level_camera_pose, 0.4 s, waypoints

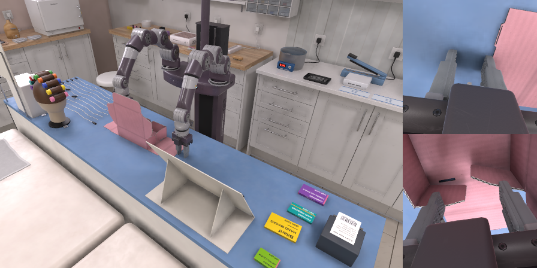R -406 783 1279, 1 100 1, -58 1 -81, 75. L -82 848 1057, 0 100 -1, -82 0 58, 36. Base. Camera 860, 1 57 82, 100 -2 0
R399696570501600501442501419075 L479712514500600499418500558036 B500500500

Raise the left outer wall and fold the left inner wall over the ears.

R399698570502600502442503419076 L478708515500600499419500558038
